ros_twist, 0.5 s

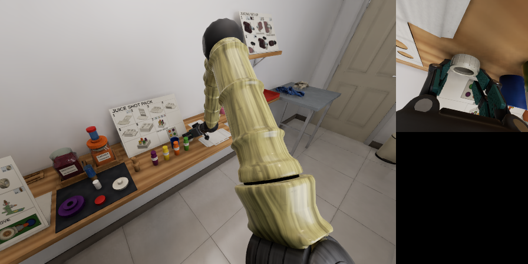R 811 -539 36, 75 16 -64, -21 98 0, 58. Base. Head -39 34. Camera 119 -57 636, 64 -52 -56, -63 -78 0

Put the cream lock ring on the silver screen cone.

twist: {linear: {x: -0.006, y: 0.008, z: 0.084}, angular: {x: 0.00, y: 0.00, z: 0.00}}
gripper: {position: 0.048}
cmd_vel: {linear: {x: 0.000, y: 0.000}, angular: {z: 0.000}}
head: {pan: 0.00, tilt: 0.00}
